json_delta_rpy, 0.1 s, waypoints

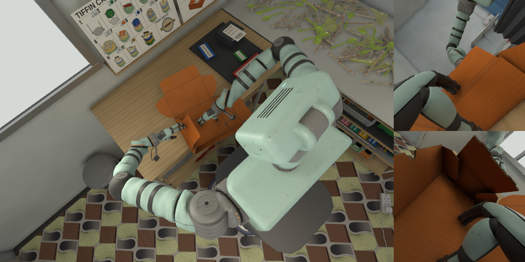R 398 -48 774, 1 2 -100, 42 91 2, 72, tips 13 -3 104, 18 82 105, 4 81 105. L 446 107 819, -10 -67 -73, 12 72 -68, 71, tips 13 2 105, 17 -82 105, 3 -81 105. Base. Camera 67 208 1764, 32 -17 -93, -66 -75 -9

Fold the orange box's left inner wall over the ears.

{"right": {"position": {"x": 0.0, "y": 0.0, "z": -4.0}, "rotation": {"roll": -1.0, "pitch": 0.8, "yaw": 0.2}, "grip": 0.97, "thumb": {"thumb_x": 0.4, "thumb_y": -0.6, "thumb_z": 0.8}, "index": {"index_x": 0.0, "index_y": 0.2, "index_z": 0.0}, "middle": {"middle_x": -0.1, "middle_y": 8.7, "middle_z": 0.6}}, "left": {"position": {"x": 1.3, "y": 1.5, "z": -2.0}, "rotation": {"roll": 0.3, "pitch": 0.0, "yaw": 0.1}, "thumb": {"thumb_x": 0.1, "thumb_y": 0.1, "thumb_z": 0.0}, "index": {"index_x": 0.5, "index_y": 1.5, "index_z": 0.1}, "middle": {"middle_x": 0.4, "middle_y": 0.1, "middle_z": 0.4}}, "base": {"forward": 0.0, "left": 0.1, "turn_left": 0.0}}
